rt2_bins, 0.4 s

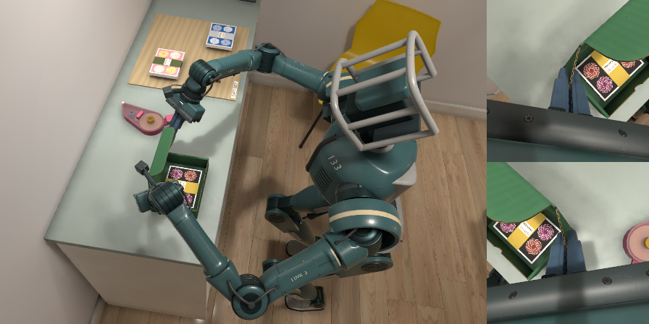R 576 -94 151, 39 41 -82, 76 -64 4, 2. L 589 131 150, 34 -45 -83, -84 -55 -5, 2. Camera 382 624 1103, -3 -55 -83, -99 -8 9

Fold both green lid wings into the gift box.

0 119 133 126 130 123 67 245 119 124 126 125 123 187 245
